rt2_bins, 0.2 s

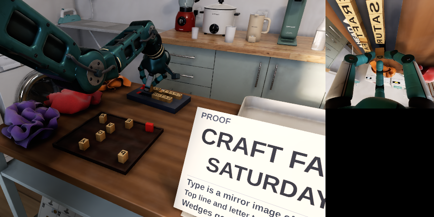R 712 61 71, 25 40 -88, -77 63 6, 19, tips 0 -19 152, 18 10 152, -12 7 150. Base. Camera 1 -355 406, 79 39 -47, 45 -89 2

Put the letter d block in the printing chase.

0 128 128 122 128 128 128 246 128 128 128 128 128 128 128 128 128 128 128 128
